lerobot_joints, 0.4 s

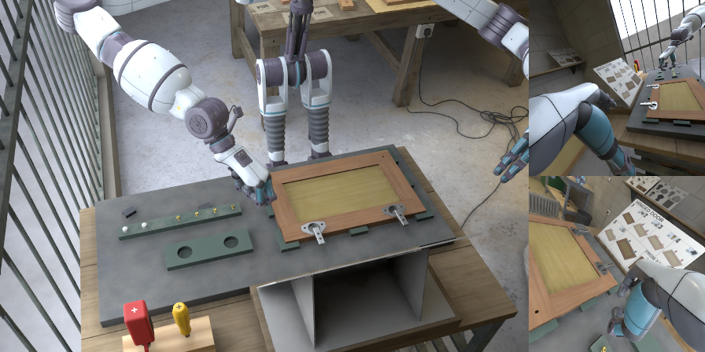R joints 109 75 -121 117 67 -29 22, 594 -327 117, 6 4 -100, 85 52 7, 12, tips 24 35 133, 26 80 135, 8 54 93. L joints 52 53 -33 83 111 -68 -43, 712 318 190, -4 -42 -91, -55 76 -33, 119, tips 21 14 152, 30 -130 154, 6 -130 154. Torso joints 555. Base. Camera 1407 -522 1078, -67 18 -72, 26 96 0
{"right_j1.pos": 109.0, "right_j2.pos": 75.2, "right_j3.pos": -121.1, "right_j4.pos": 117.0, "right_j5.pos": 66.5, "right_j6.pos": -29.4, "right_j7.pos": 21.6, "right_grip.pos": 10, "right_thumb_x.pos": 24.0, "right_thumb_y.pos": 34.7, "right_thumb_z.pos": 133.4, "right_index_x.pos": 25.9, "right_index_y.pos": 79.9, "right_index_z.pos": 135.4, "right_middle_x.pos": 8.4, "right_middle_y.pos": 54.5, "right_middle_z.pos": 92.7, "left_j1.pos": 52.4, "left_j2.pos": 53.1, "left_j3.pos": -33.4, "left_j4.pos": 83.0, "left_j5.pos": 111.0, "left_j6.pos": -67.9, "left_j7.pos": -43.3, "left_grip.pos": 100, "left_thumb_x.pos": 21.4, "left_thumb_y.pos": 13.5, "left_thumb_z.pos": 151.9, "left_index_x.pos": 29.9, "left_index_y.pos": -129.6, "left_index_z.pos": 153.6, "left_middle_x.pos": 5.8, "left_middle_y.pos": -130.1, "left_middle_z.pos": 154.5, "t1.pos": 554.9, "forward.pos": 0.0, "left.pos": 0.0, "turn_left.pos": 0.0}

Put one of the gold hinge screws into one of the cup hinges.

{"right_j1.pos": 104.2, "right_j2.pos": 81.9, "right_j3.pos": -117.7, "right_j4.pos": 123.1, "right_j5.pos": 44.8, "right_j6.pos": -35.7, "right_j7.pos": 48.2, "right_grip.pos": 9, "right_thumb_x.pos": 24.0, "right_thumb_y.pos": 36.1, "right_thumb_z.pos": 133.2, "right_index_x.pos": 25.8, "right_index_y.pos": 78.7, "right_index_z.pos": 135.0, "right_middle_x.pos": 8.4, "right_middle_y.pos": 54.5, "right_middle_z.pos": 93.7, "left_j1.pos": 52.5, "left_j2.pos": 53.1, "left_j3.pos": -33.5, "left_j4.pos": 82.9, "left_j5.pos": 111.0, "left_j6.pos": -67.9, "left_j7.pos": -43.2, "left_grip.pos": 100, "left_thumb_x.pos": 21.3, "left_thumb_y.pos": 13.5, "left_thumb_z.pos": 151.9, "left_index_x.pos": 30.0, "left_index_y.pos": -129.6, "left_index_z.pos": 153.6, "left_middle_x.pos": 5.8, "left_middle_y.pos": -130.1, "left_middle_z.pos": 154.5, "t1.pos": 554.9, "forward.pos": 0.0, "left.pos": -0.1, "turn_left.pos": 0.0}
